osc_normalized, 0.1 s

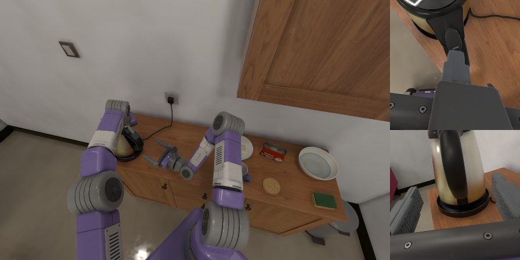R 506 -216 178, 96 27 1, 27 -96 0, 94. L 613 -175 284, 38 -8 -92, -21 -98 0, 0. Camera 23 -53 928, 44 -43 -79, -70 -72 0

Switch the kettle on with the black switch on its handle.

[-0.005, -0.002, 0.000, 0.004, -0.007, 0.005, -1.00, 0.002, -0.003, 0.000, 0.000, 0.000, 0.000, 0.99]
